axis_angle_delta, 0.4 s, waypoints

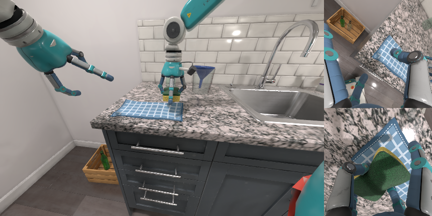R 467 -339 70, 1 1 -100, 69 72 1, 32, tips 0 -23 122, 75 0 122, 0 22 122, -75 0 122. L 542 -56 154, 45 -46 -77, 54 -54 64, 66, tips 0 40 123, 96 0 108, 0 -39 123, -96 0 109. Camera 150 -55 225, 71 -53 -46, -59 -80 0

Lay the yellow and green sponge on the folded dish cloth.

right position: 4.1 6.7 -1.0; rotation: -0.93 0.22 0.28 0.3; gripper: 1.7; thumb: 0.0 0.7 -0.3; index: 0.0 0.0 0.0; middle: 0.0 -1.1 -0.4; ring: 0.0 0.0 0.0
left position: 0.0 0.0 0.0; gripper: 6.6; thumb: 0.0 0.0 0.0; index: 0.1 0.0 0.0; middle: 0.0 0.0 0.0; ring: -0.1 0.0 -0.1
